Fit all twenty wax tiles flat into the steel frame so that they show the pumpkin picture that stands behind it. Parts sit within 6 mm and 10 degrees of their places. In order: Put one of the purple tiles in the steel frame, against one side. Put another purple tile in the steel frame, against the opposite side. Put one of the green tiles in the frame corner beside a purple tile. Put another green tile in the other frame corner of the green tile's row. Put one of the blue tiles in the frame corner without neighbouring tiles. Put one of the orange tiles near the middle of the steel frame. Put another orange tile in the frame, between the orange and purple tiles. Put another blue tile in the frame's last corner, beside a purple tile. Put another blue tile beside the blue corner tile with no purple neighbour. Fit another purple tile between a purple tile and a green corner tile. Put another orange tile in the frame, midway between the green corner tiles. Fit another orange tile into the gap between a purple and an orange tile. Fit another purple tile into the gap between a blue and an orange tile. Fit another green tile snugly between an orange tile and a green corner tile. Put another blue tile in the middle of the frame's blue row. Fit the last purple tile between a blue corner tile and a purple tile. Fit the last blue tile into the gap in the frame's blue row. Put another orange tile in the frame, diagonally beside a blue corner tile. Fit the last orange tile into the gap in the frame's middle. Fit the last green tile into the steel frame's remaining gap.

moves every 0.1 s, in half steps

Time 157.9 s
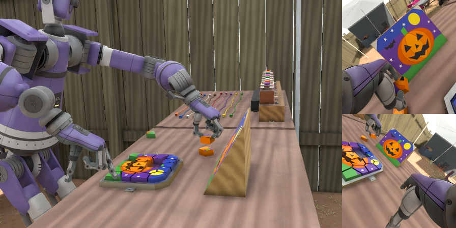C511 R444580462500600500600500505070t515488623i515602625m507544574r490540566e353501460 L523586551500600501417500555019t517477607i517432608m506456563r490458556e477529635

L441500448500568502500e501494496
L436500453498570500500e501494494
L428500457498570500500
L423500464500570502500
L417498469500570502500
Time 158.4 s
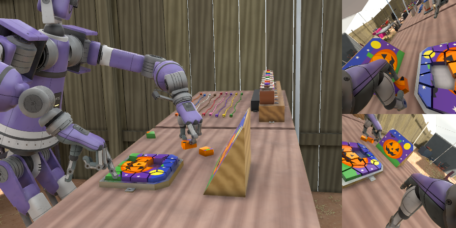C511 R444580462500600500600500505070t515488623i515602625m507544574r490540566e353501460 L507586540500600500458500591019t517477607i517432608m506456563r490458556e478527634

L412500473500570500500
L410504481500568500500
L413508486500564500500
L424516491500554502500
L437524494501542502500e497512487
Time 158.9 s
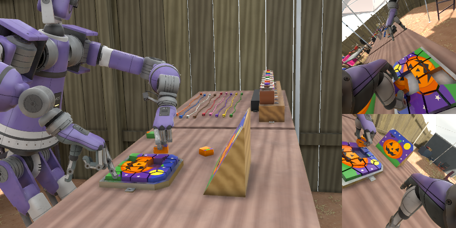C511 R444580462500600500600500505070t515488623i515602625m507544574r490540566e353501460 L484588535500600500518500598019t517477607i517432608m506456563r490458556e477530631

L459530498502526500500
L482528499500512500500
L494520500
hold
hold
hold
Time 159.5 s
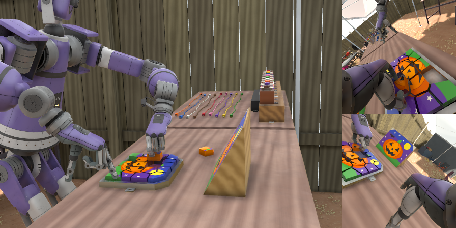C511 R444580462500600500600500505070t515488623i515602625m507544574r490540566e353501460 L480593534500600500526500596019t517477607i517432608m506456563r490458556e476533629

L502506500500502500500
L504514501
L502520500
L500520498
L500516498
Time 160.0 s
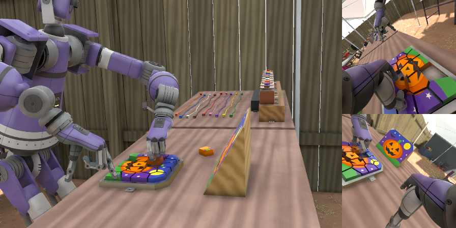C511 R444580462500600500600500505070t515488623i515602625m507544574r490540566e353501460 L480596534500600500527500596019t517477607i517432608m506456563r490458556e476534628

L500512500t500492497i501508496r500499500
L500508502t500497499i500503499r500499500
Lt500501500i500499500r500501500
L500502500t500502500r500501500
Lt500503500i500498500
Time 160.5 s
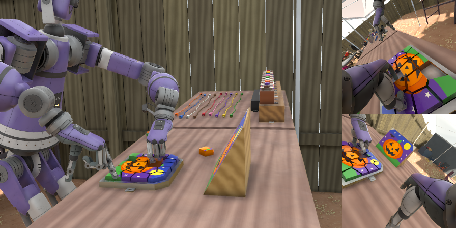C511 R444580462500600500600500505070t515488623i515602625m507544574r490540566e353501460 L480598534500600500527500596020t517478607i517431608m506456563r490458556e475535628

Lt500503500i500497500
Lt500504500i500496500
R501500502t500503501i500498501 L502498500
R513502516500498500500t500508501i500492500 L501486504500502500500t499503500
R527504534500496500500t500511501i500489500 L499472510500504500500t499501500m500500501r500500501
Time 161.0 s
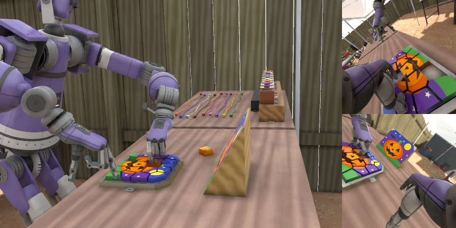C511 R446580464500600500600500506061t515493624i515595626m507544574r490540566e353502460 L480596535500600500528500596027t517483607i517427608m506456563r490458556e475535628

R544506555500492500500t500512501i500489496 L496466532500512500500t500498500m500501505r500501505
R558510573500490500500t500510497i500489488 L495470559500520500500i499500499m500501507r500501505
R570510590500488500500t500511491i501488483 L493480585500528500500t500497499m500501507r500501506e499482568
R578510598500488500500t500512484i500495490 L491488601500532500500t500501499i499497499m500500506r500501505
R581510603500486500500t501509485i501497493 L491494609500536500500
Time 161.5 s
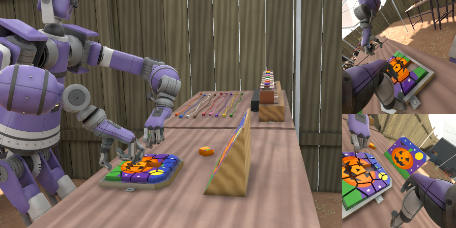C511 R462583486499600500599500516033t516513613i515579610m507544574r490540566e369511456 L478590554501600500548500588025t517481606i516425607m506457573r490460564e475531642

R583514604500486500500t500503499i501497497m500500499e607548501 L488500612501538502500r500500502
R582512601500486498500t499499501i500499498m499500500e609542509 L488500611501538502500r500500501
R582512601500486498500t499501499i500500499 L490502611502538500500
R579514603500486500500t500504495i500498499m500500499r500500499 L488502611502536500500
R580510601498486500500t500501497i500501500m501500500r500499500 L488500611501536502500
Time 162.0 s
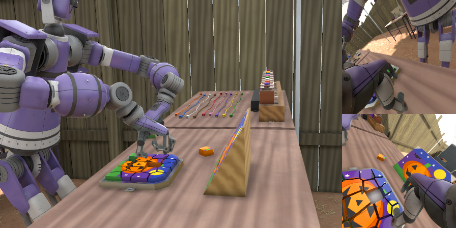C511 R483586512499600500596501528028t515517608i516576607m506544574r490540566e397523460 L475590582501600500574500568027t517482606i516424607m506457574r490460566e469529661

R580510601499486498500t500500501i500498500r500500499 L490500611501538502500e473480559
R581512603500486498500t501499499i500502501m500500501r500500501 L490502613502538500500e471478557
R582512601500488500500t501500498 L490502611502538500500e469478556
R579512603500486500500e599518573 L488502612502538500500e466482553
R581512603500486498500e593512581 L490502611502538500500e464480551
